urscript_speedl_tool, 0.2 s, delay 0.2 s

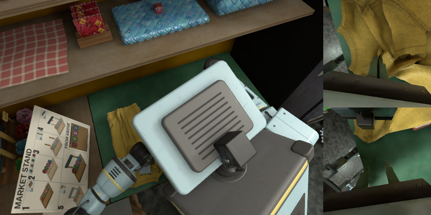R 26 857 291, -7 100 -2, -35 -1 93, 40. L -110 963 254, 0 100 2, -10 -2 99, 3. Base. Camera 980, -3 86 52, 100 4 0

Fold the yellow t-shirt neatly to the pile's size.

speedl(in_tool([0.000, 0.000, 0.000, 0.00, 0.00, 0.00]), a=5) # right
rq_move(162) # right
speedl(in_tool([0.027, -0.007, -0.012, 0.00, 0.00, 0.00]), a=5) # left
rq_move(245) # left
set_base([0.000, 0.000, 0.00])
